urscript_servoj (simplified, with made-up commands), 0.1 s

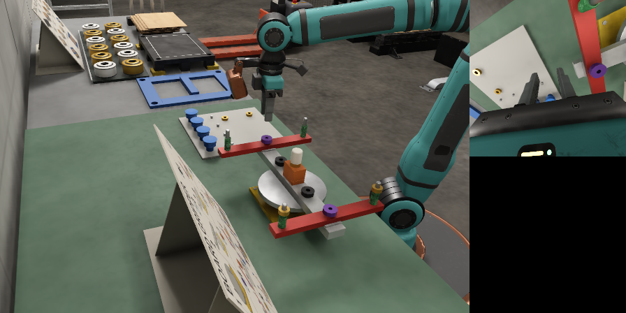R joints 25 -15 117 1 78 -13, 456 -181 124, 0 1 -100, 22 98 1, 34. Base. Camera 942 716 632, -34 -77 -54, -92 38 4
servoj([0.4363, -0.2645, 2.0434, 0.0111, 1.3660, -0.2197])
rq_move(177)
set_base([0.000, 0.000, 0.0000])

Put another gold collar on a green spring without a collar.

servoj([0.5570, -0.1877, 2.0011, 0.0008, 1.3286, -0.3394])
set_base([0.000, 0.000, -0.0001])
